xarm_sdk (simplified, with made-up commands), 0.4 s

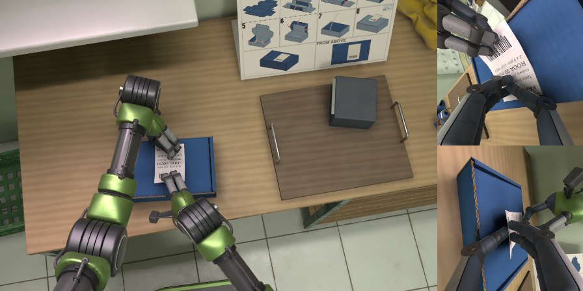R 487 7 102, 78 29 -55, 59 -4 81, 0, tips 0 -8 145, 12 5 146, -12 5 146. L 565 -1 84, -49 -37 -79, 45 67 -59, 0, tips 0 2 143, 12 -4 146, -12 -5 146. Base. Camera 212 -87 1354, 27 -3 -96, -12 -99 0
right.set_servo_cartesian([486.8, 6.8, 102.0, 124.4, -11.5, 102.3])
right.set_gripper_position(0)
right.move_thumb(0.0, -8.3, 145.1)
right.move_index(11.5, 4.7, 146.0)
right.move_middle(-11.5, 4.8, 146.5)
left.set_servo_cartesian([564.8, -1.4, 83.8, -143.1, -9.5, 139.2])
left.set_gripper_position(0)
left.move_thumb(0.0, 2.3, 142.8)
left.move_index(11.5, -3.8, 146.1)
left.move_middle(-11.5, -5.0, 146.3)
base.move(0.0, 0.0, 0.0)

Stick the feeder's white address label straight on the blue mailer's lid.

right.set_servo_cartesian([486.9, 7.2, 101.9, 124.9, -11.7, 102.2])
right.move_thumb(0.0, 0.2, 141.6)
right.move_index(11.5, -3.4, 142.2)
right.move_middle(-11.5, -3.4, 142.7)
left.set_servo_cartesian([563.2, -2.0, 71.3, -143.3, -9.8, 139.3])
left.move_thumb(0.0, 1.9, 143.0)
left.move_index(11.5, 0.1, 144.2)
left.move_middle(-11.5, 2.7, 144.3)
base.move(-0.1, 0.1, 0.0)
